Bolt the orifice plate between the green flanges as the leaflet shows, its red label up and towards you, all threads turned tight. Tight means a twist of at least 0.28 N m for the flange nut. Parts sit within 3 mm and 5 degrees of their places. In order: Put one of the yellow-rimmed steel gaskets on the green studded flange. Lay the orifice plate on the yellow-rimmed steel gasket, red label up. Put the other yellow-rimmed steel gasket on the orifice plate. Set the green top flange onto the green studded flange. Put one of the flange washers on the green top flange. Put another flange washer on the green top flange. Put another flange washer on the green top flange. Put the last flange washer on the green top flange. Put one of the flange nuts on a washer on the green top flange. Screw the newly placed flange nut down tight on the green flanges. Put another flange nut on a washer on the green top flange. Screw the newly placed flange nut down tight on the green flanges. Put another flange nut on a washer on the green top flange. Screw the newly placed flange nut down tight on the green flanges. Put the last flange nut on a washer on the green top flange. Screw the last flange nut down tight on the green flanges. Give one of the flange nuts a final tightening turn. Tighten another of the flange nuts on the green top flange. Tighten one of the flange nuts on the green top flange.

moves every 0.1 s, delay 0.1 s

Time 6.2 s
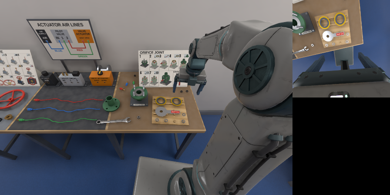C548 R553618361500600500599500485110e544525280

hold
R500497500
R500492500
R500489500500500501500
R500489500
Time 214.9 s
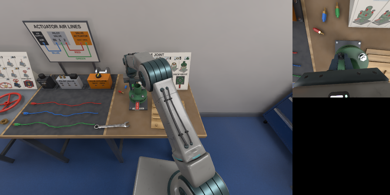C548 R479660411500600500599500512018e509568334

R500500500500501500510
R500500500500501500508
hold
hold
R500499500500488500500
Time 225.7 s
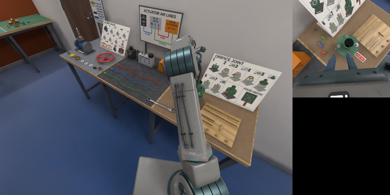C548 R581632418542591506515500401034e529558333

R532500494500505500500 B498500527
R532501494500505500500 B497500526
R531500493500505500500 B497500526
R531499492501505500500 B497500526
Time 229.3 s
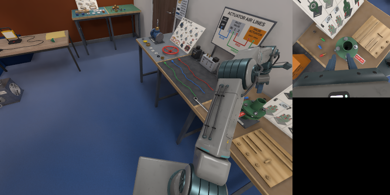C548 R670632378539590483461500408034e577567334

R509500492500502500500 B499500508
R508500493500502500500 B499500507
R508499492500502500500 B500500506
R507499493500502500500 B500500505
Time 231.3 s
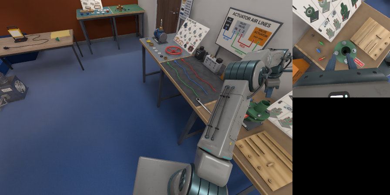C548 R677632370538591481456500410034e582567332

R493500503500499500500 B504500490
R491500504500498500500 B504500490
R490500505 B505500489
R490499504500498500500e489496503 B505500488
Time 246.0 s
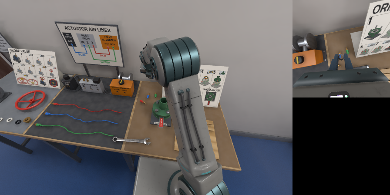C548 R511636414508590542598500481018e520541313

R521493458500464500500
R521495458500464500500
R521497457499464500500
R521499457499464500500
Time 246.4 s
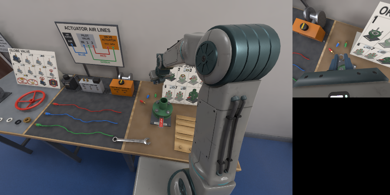C548 R520633397487590541595499533018e541531300

R521501456499463501500
R522502454499463501500
R522504455499465501500
R520506457499469501500
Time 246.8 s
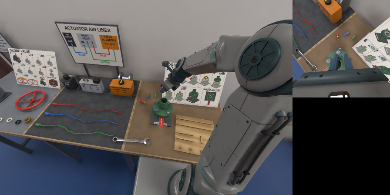C548 R528633378469591528565499576018e553528290

R516507464499480501500
R513506473
R507504485
R503501495499500500500
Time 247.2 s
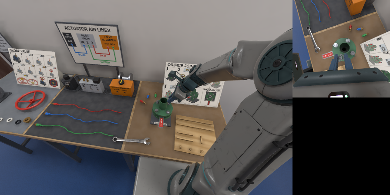C548 R535636362461590518540499592018e555526284

hold
R500500501
hold
hold
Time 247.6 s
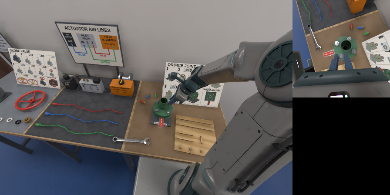C548 R536636361461591517540500592018e555526283

hold
R499510498
R499521497
R499525498500501500500
R500521499
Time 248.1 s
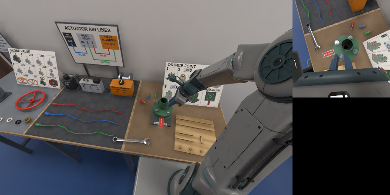C548 R536642360461591517540500592018e557527286

R500512499
R500505499
hold
hold
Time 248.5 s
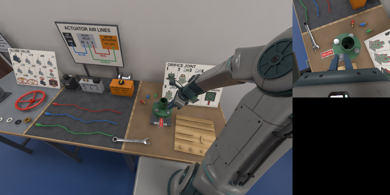C548 R536646360461591517541500591018e560528289

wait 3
R500508500
R500516501
R500520501
R500518500
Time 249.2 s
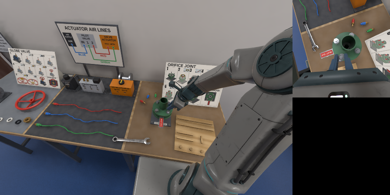C548 R536649360461591517541500591018e562530292

R500513499
R500509499
R500507500
R500506500
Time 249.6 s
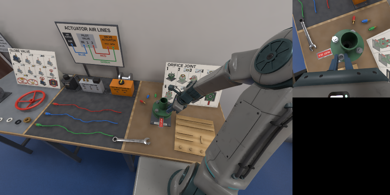C548 R536655360461591517541500591018e565532296

R500504500
hold
hold
R500502501500508500500
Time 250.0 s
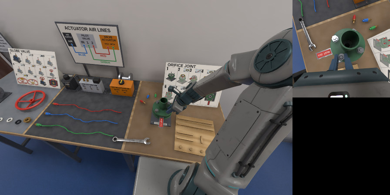C548 R535657360461591517540500591018e566533297

R500502501500515500500
R500502501500518500500
R500502501500518500500
R500502501500518500500
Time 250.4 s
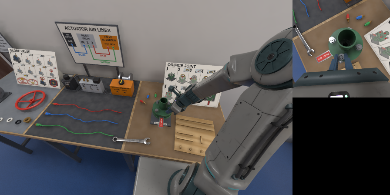C548 R535657360465590525558500582018e564532296

R500502501500519500500
R500502501499519500500
R500502501499518500500
R500501501500518500500
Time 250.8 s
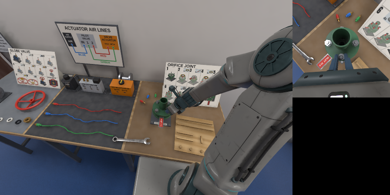C548 R536657360473591533577500564018e561530293

R500501501500518500500
R500501501500519500500
R500501501500519500500
R500501501500518500500
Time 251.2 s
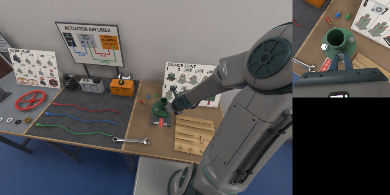C548 R536657360483590539591500541018e557529292

R500501501500518500500
R500501502500518501500
R500501502500517501510
R500501502500511501508
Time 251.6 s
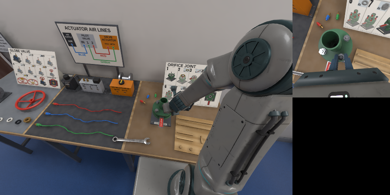C548 R536657361493590542599500517018e550528291

hold
R501499501500501500500
hold
hold
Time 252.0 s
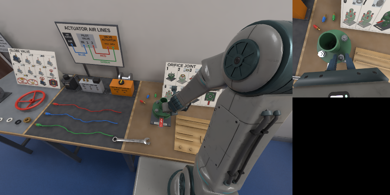C548 R536657361496590542599500510026e546528291

R500500500
Re493500500
R500500499
hold
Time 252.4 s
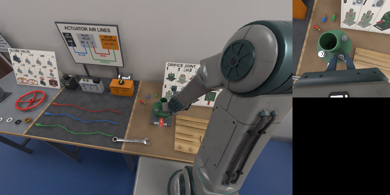C548 R536657361496590542599500510026e545528291

hold
hold
hold
R500501500498500500500
